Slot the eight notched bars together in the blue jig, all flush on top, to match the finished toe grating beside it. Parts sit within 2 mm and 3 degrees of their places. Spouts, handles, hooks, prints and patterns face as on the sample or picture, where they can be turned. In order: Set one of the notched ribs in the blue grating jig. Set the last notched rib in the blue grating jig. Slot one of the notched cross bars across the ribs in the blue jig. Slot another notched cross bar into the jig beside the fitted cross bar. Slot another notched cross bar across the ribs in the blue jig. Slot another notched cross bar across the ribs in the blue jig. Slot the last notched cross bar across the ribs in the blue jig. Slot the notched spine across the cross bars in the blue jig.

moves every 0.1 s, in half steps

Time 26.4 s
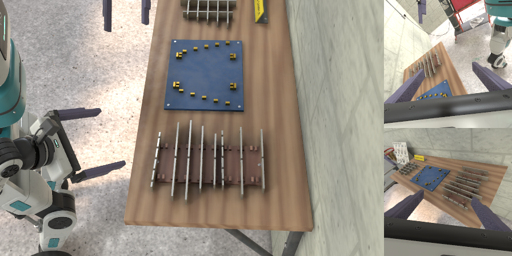C551 R444711415560555558544538418128e358732363 L443716520499555417413540528128e379708600

hold
B502500496
B507500487
B513500474
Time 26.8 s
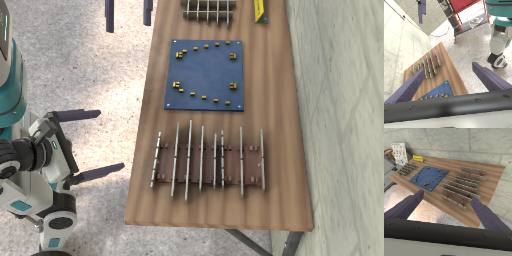C551 R444710412562555556541538417128e357732363 L446716518497555417414541530128e382708599

R502502498 B519499461
L502500498 B525499450
B530499442
L502502498 B533498435
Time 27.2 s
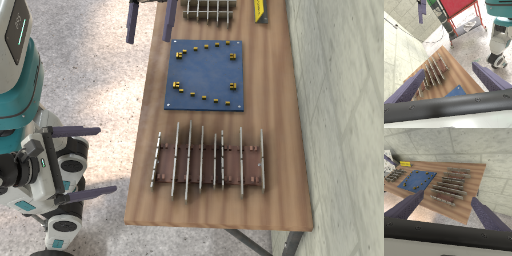C551 R443711397570555545527538412128e350732363 L462716501483555418420540544128e410708593

R500500500 B535497429
B536497426
B536498427
B535498429
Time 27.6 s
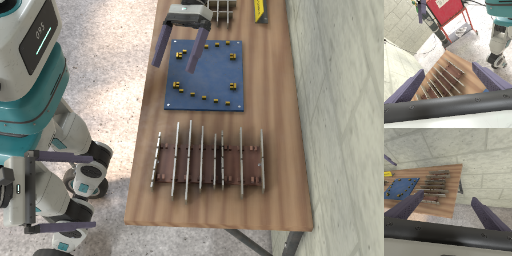C551 R438711379578555530509538408128e339732364 L478716476467555423430540559128e449708575

B533498433
B530498440
B526498449
B521499459
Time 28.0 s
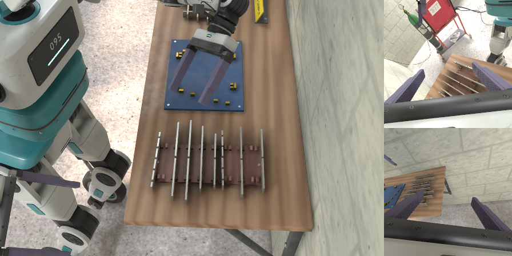C551 R430711361582555514490538408128e330732367 L489716449452555432444540572128e478708553

L500498502 B514500470
R500500502 B508500483
L498498504
hold
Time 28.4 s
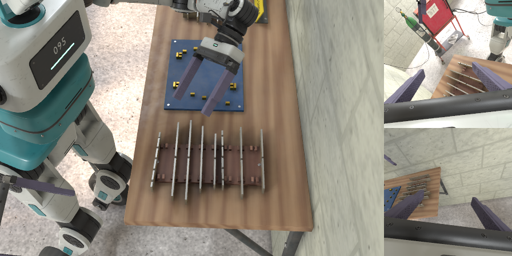C551 R428711358583555510486538408128e328732369 L490716443449556434447540575128e486708545

hold
R502500500
hold
hold
hold
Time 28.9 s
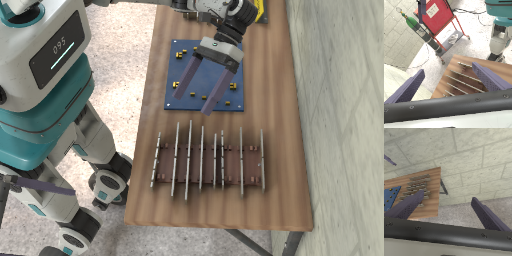C551 R428711358583555510486538408128e328732368 L490716443450555434447540574128e486708546

R500500500 L506508497504494502460
L513520495510486501460
L519530492514480500460
L523536489518474502500
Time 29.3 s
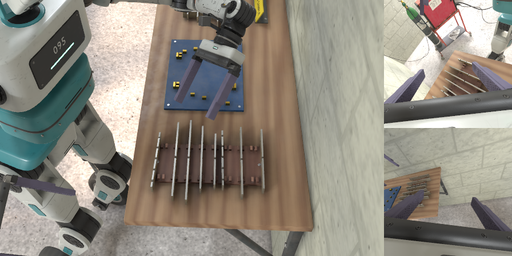C551 R428711358583555510486538408128e328732368 L493720442455560433440535572121e486708546

L527540489521470504460
L527542491523470504460
L527542491522470502460
L527542489520470502460
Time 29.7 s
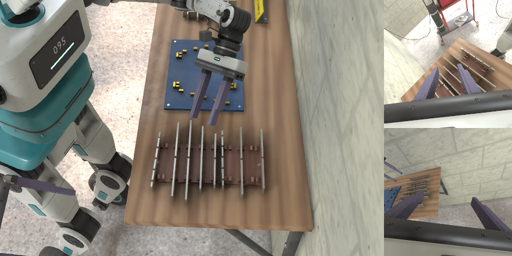C551 R428711358583555510486538408128e328732368 L499729440469570435424522561041e486707546

L527542491520470502472
L527542493522470502500
L525544493522470502500
L525544493523470504500
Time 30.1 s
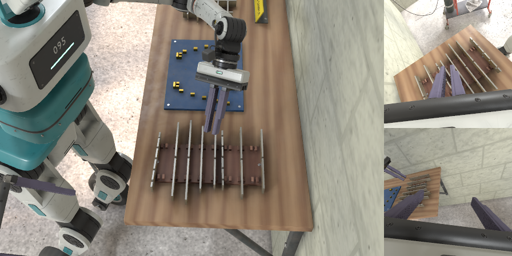C551 R428711358583555510486538408128e328732368 L505739438482580442411512544013e488705543

L523542493521470504500
L522544496520470502500
L520544496522470502500
L520544498522472502500
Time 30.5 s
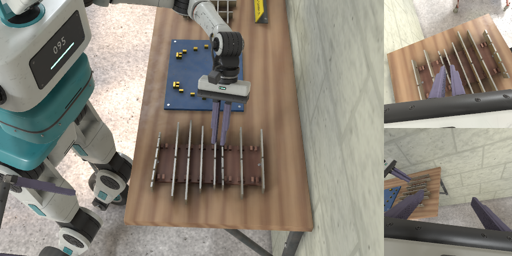C551 R428711358583555510486538408128e328732368 L510749437492588453403504524013e489705537

L516542498520474502500
L514538498518476502500
L508530501512482501500
L504524502508488501500
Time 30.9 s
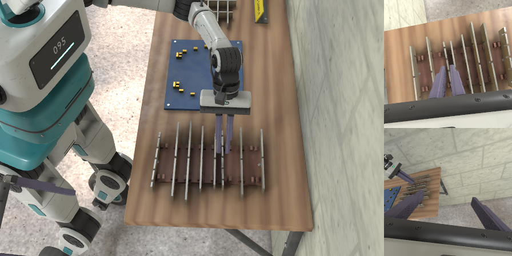C551 R428711358583555510486538408128e328732368 L512757437498594465400500506013e490705531

L502514500504494500500
L500504500
L498500500500500500500
hold
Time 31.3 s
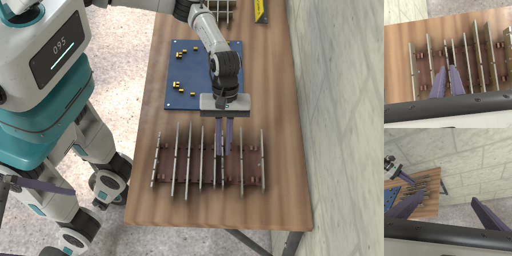C551 R428711358583555510486538408128e328732368 L513759437499594467400500503013e489705530

L500502500
L502512500
L502524502
L500528502
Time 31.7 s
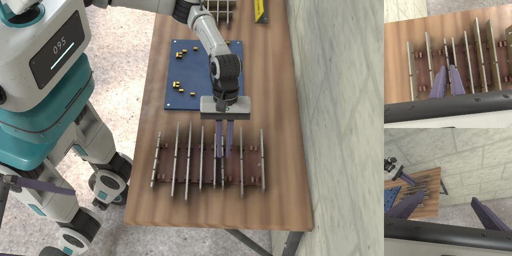C551 R428711358583555510486538408128e328732368 L513762437499594467400500504013e489706530

L498528500
L498528500
L500526500
L500516500
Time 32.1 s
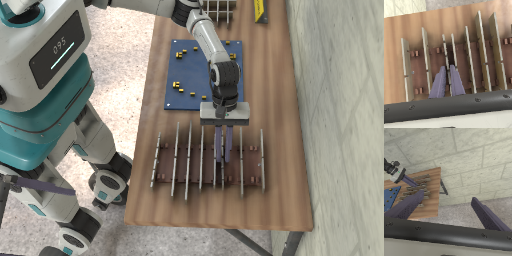C551 R428711358583555510486538408128e328732368 L513768437499594467400500504013e488709530

hold
hold
L500500500500500500488
hold
hold
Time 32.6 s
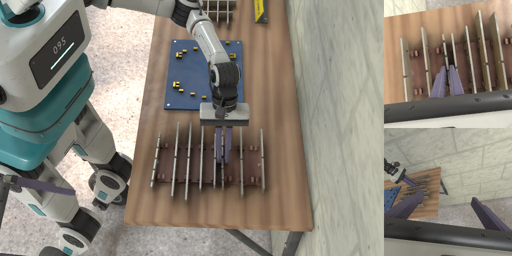C551 R428711358583555510486538408128e328732368 L512768437499594467400500504004e488709530

hold
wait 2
L500496500
L500480500
L500460502500498500500
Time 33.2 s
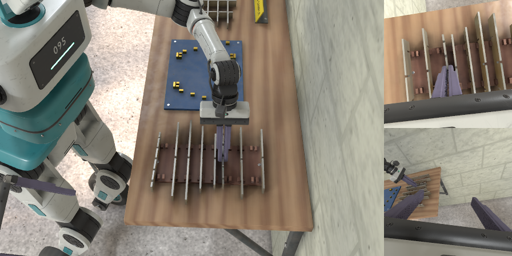C551 R428711358583555510486538408128e328732368 L513766437499594467400500503005e488708530

L500442514500492500500
L497432530500484500500
L496444555500474500500
L495466579500466500500
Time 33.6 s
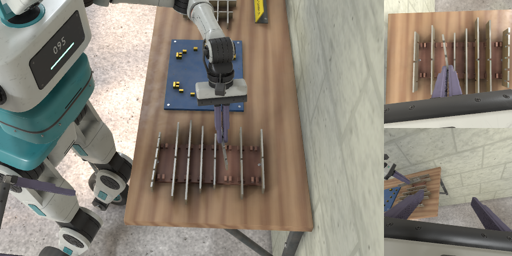C551 R428711358583555510486538408128e328732368 L512753446505594467401501487005e489703537

L492482591500464502500
L492490595500464502500
L492496595500462502500
L492502595500462502500
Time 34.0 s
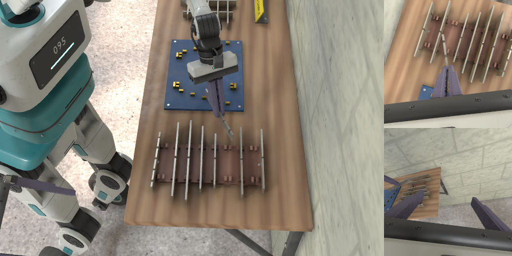C551 R428711358583555510486538408128e328732368 L510752467514594469409500459005e484702557

L492502595500462500500
L492500595500462500500
L491500598502462502500
L491502598502462502500
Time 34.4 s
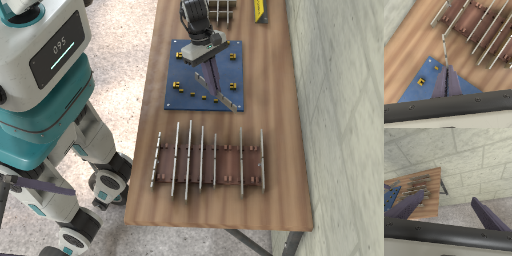C551 R428711358583555510486538408128e328732368 L509752489522594475425500434005e473698576

L492502595500464500500
L492500595500464500500
L491500598500462500500
L491502598500462502500
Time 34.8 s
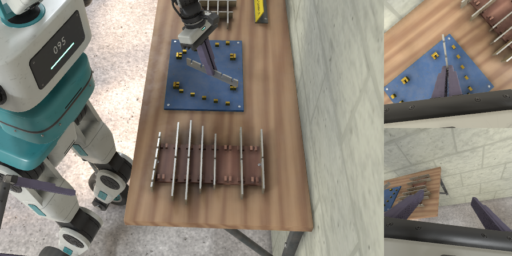C551 R428711358583555510486538408128e328732368 L507752508528594481444500417005e459690590

L491502598502462502500
L491504598502462500500
L490510596500462500500
L490516594500464500500
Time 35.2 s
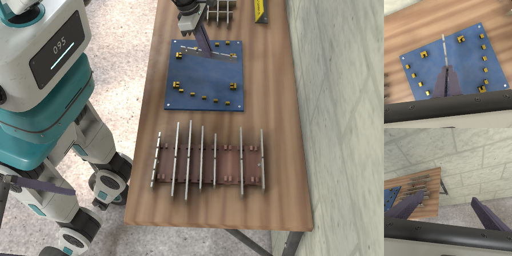C551 R428711358583555510486538408128e328732368 L505754532532594491474499403005e443679599

L491526583502466502500e449472516
L493532565502470500500
L496534541500480500500
L496530521500488500500
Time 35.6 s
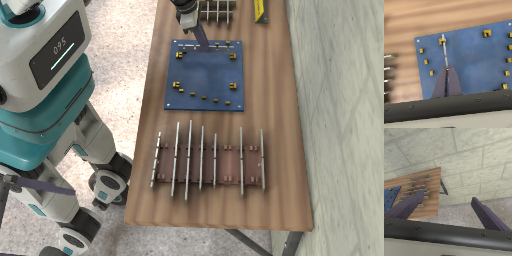C551 R428711358583555510486538408128e328732368 L504761544533594497492499400005e435675601

L499516508502494500500
L500504500
hold
hold
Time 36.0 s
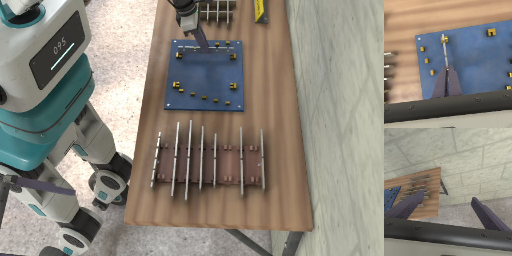C551 R428711358583555510486538408128e328732368 L504763545533594499495500400005e435675601

L498500500498500502500
L498504500499500506500
L498506500501500506500
L500508500500500504500
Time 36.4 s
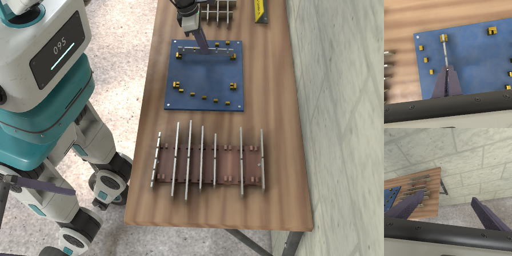C551 R428711358583555510486538408128e328732368 L503764545530595498495500400005e436676601

L502506500500500502500
L504506500
L502506500500500498500
L500508500499500494500
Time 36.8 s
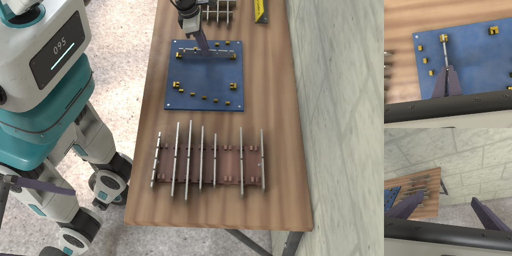C551 R428711358583555510486538408128e328732368 L504766545530595498495500400005e437676600

L498512500499500494500
L498514500500500496500
L500510500
hold
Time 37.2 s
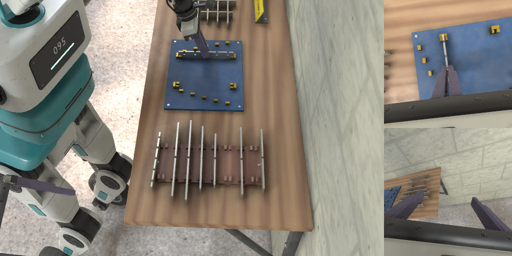C551 R428711358583555510486538408128e328732368 L504768545533594498495499400005e437676601

L498502500500500500500
hold
hold
L500504500500500500515
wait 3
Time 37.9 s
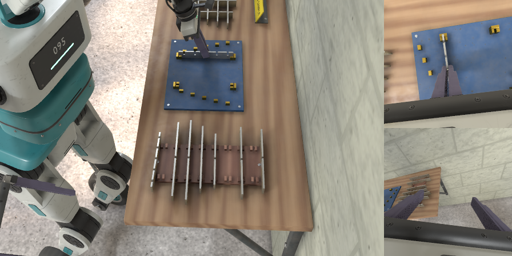C551 R428711358583555510486538408128e328732368 L503768545533594498495500400008e437676601

hold
hold
L500494500
L500476500
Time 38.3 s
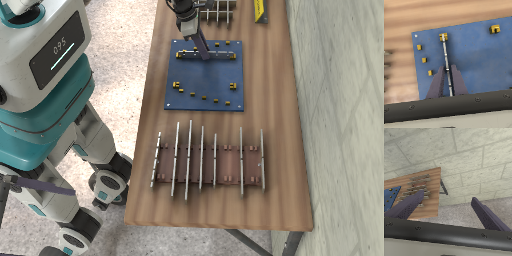C551 R428711358583555510486538408128e328732368 L503767545533594498495500400020e437676601

L498454496500502500500
L491446475500514500500
L484448449500526500500
L478462428502532502500
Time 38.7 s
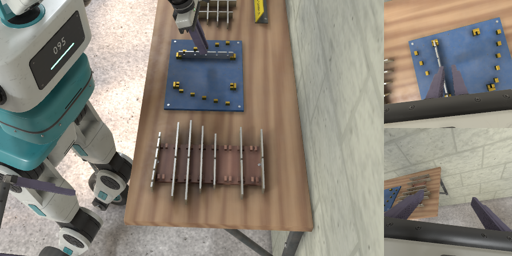C551 R428711358583555510486538408128e328732368 L502757540533594494485500401020e435674601

L472480412502536502500
L470492409500538502500
L470496409500538500500
L470500407500538500500
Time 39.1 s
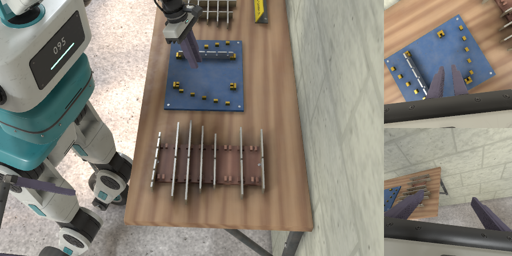C551 R428711358583555510486538408128e328732368 L495754520530595487457501410020e446682598

L470502407500538502500
L470502409500536502500e572548456
L470500409500536500500e572546444
L468502409500538500500e570544438
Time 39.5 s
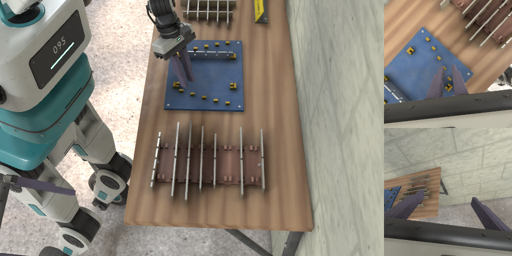C551 R428711358583555510486538408128e328732368 L487754497523595479430501428020e462693588

L468502409500538502500e567542432
L470500409500536502500e564538425
L468502409500536502500
L468502409500538500500
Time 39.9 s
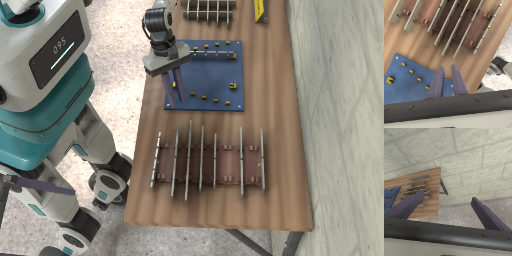C551 R428711358583555510486538408128e328732368 L480755476515595474413501451020e476702570

L468502409500538500500
L468502411500538502500
L468502411500538502500
L466502411500536500500
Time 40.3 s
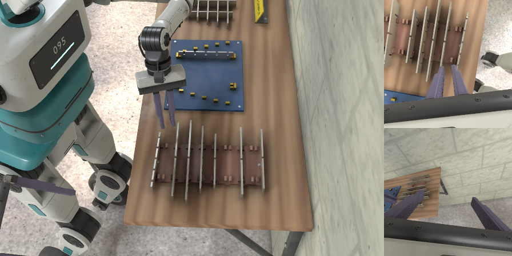C551 R428711358583555510486538408128e328732368 L473755456506596472402500479020e485707549

L466504411498536500500
L471508419498534500500
L474514428500530500500
L480518448500524500500
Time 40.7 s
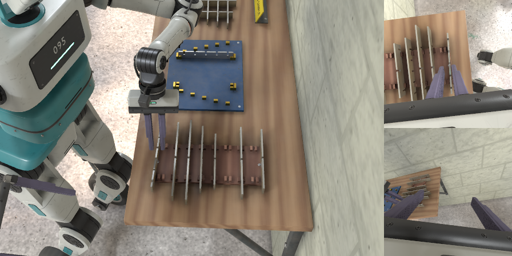C551 R428711358583555510486538408128e328732368 L466758439499596471400500504020e488710530

L488518467498516500500
L495512487
hold
L500500500500500500500
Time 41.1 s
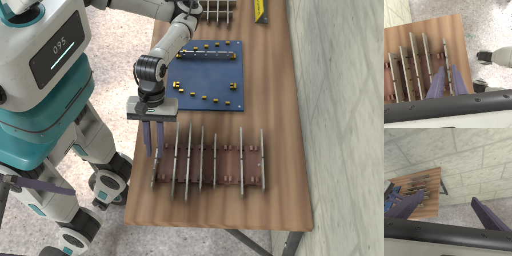C551 R428711358583555510486538408128e328732368 L465760436497596471400500508020e488711527

hold
L500504500
L502524500
L502544500
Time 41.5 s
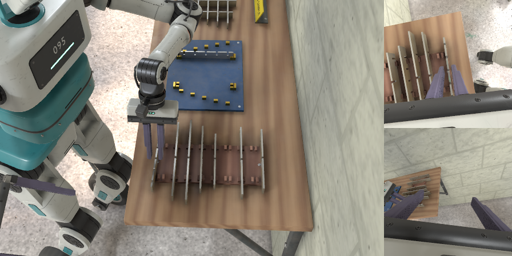C551 R428711358583555510486538408128e328732368 L465764436497596471400500509020e487712527

L500544500
L500532498
L500518500
L500504500
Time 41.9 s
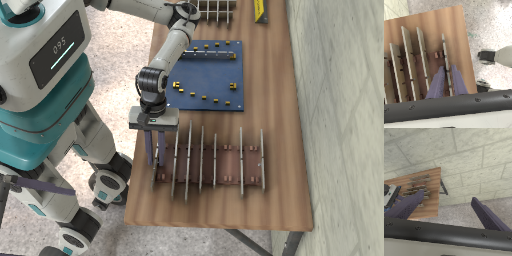C551 R428711358583555510486538408128e328732368 L465770436497596471400500508020e486715528

hold
L500498500500500500480
L500500500
hold
hold
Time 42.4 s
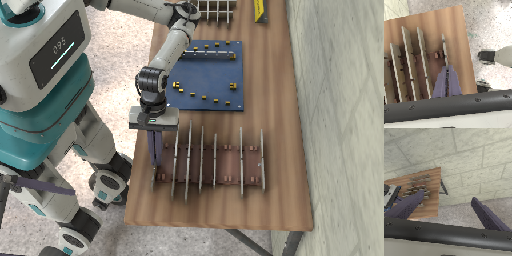C551 R428711358583555510486538408128e328732368 L465769436497596471400500508004e486715528

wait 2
L500498500
L500482500
L500462502
L503446506500494500500
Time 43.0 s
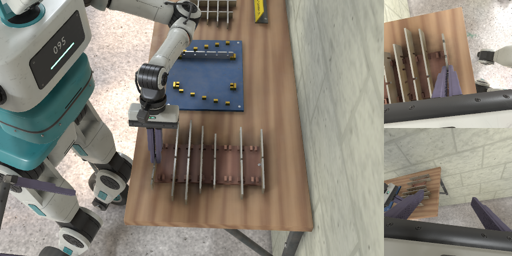C551 R428711358583555510486538408128e328732368 L465767436497596471400500508005e487713527

L510440515500486500500
L518450532500476500500
L525466548500468500500
L530478555500464500500
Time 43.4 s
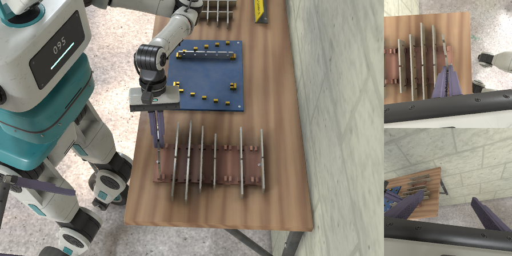C551 R428711358583555510486538408128e328732368 L468756442501596471400500494005e488709532

L531486559500464500500e496488559
L531492561500464500500e492490559
L531496561500464500500e490490557
L529500561500464500500
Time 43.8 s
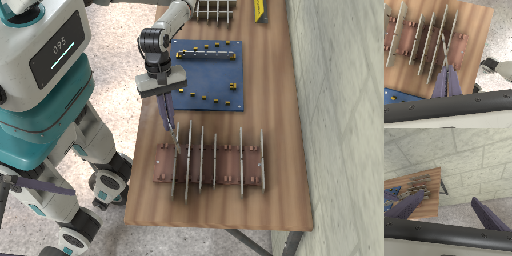C551 R428711358583555510486538408128e328732368 L476753457511596472407500463005e487707546

L531498559500464500500
L531500561502466500500
L529502561502466500500
L529500561500464500500
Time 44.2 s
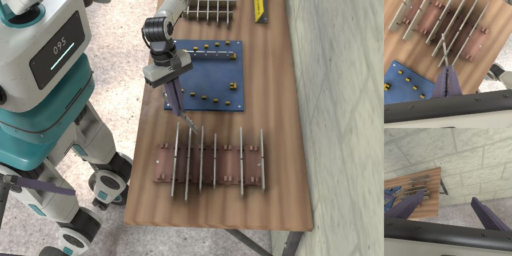C551 R428711358583555510486538408128e328732368 L483753470518596476420500439005e482705558

L531500561500464500500
L531500563502464500500
L531500561502464500500
L529502561500464500500
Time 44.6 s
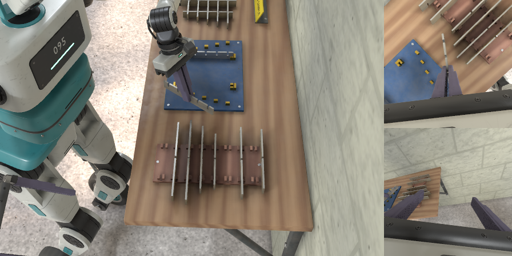C551 R428711358583555510486538408128e328732368 L490753484524596483441500420005e477702569

L529504563500464500500
L529506563500464500500
L527510561500464500500
L527512559502464500500
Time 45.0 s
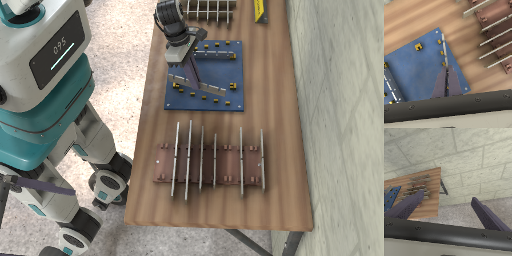C551 R428711358583555510486538408128e328732368 L496755498527596489465499406005e470699579

L526518557502466500500
L524524550500468500500
L516528538500472500500
L511528523500482498500
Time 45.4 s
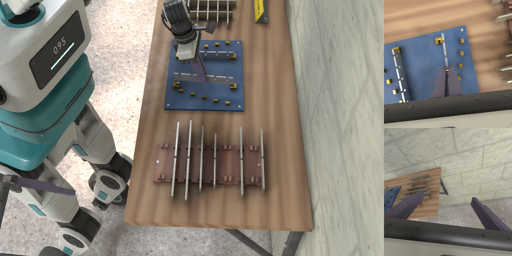C551 R428711358583555510486538408128e328732368 L501760509529596497490500401005e465698584

L503526512500490500500
L501514506500494500500
hold
hold
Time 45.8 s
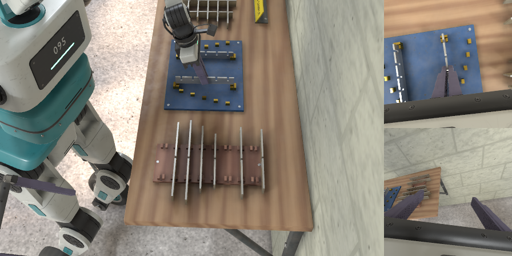C551 R428711358583555510486538408128e328732368 L502764511529596498495500400005e464698585

hold
hold
L500500498500500504500
L498502498501500506500
L498506498501500506500
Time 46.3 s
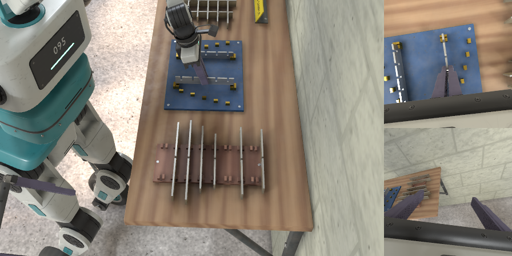C551 R428711358583555510486538408128e328732368 L502764510527596498495500400005e465699584

L500508500500500504500
L502508502
L502506500
L502506500
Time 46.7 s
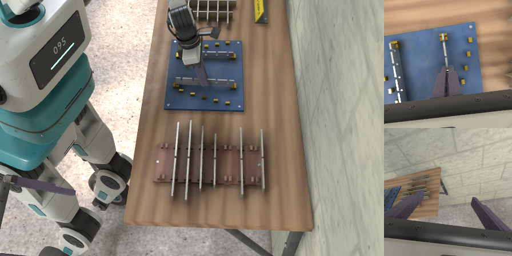C551 R428711358583555510486538408128e328732368 L502766510525597499495500400005e465699584

L500508498500500496500
L500512498499500494500
L498514500499502494500
Le498494502
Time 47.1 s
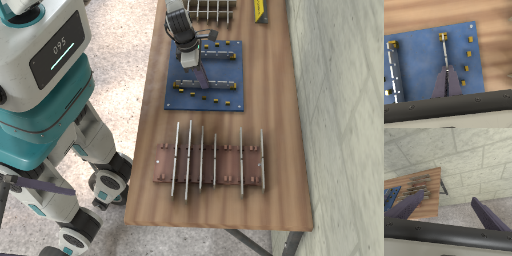C551 R428711358583555510486538408128e328732368 L502769510529596498495500400005e464700584

L498502498
hold
hold
L500500500500500500500
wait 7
L500500500500500500515
hold
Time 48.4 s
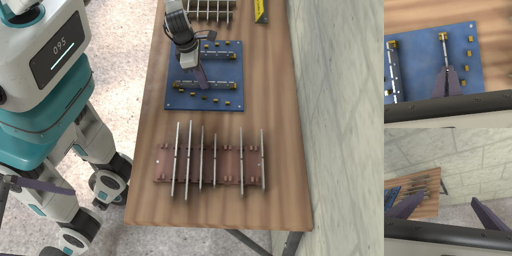C551 R428711358583555510486538408128e328732368 L502769510529596499495500400005e465699584

hold
hold
L500496500
L500476500
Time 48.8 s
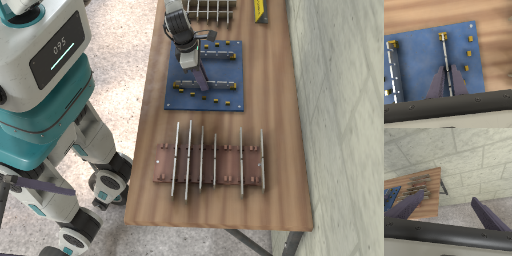C551 R428711358583555510486538408128e328732368 L502769510529596499495500400020e465699584

L500456498500502500500
L496450486500514500500
L497452472500526500500
L495464456498532500500
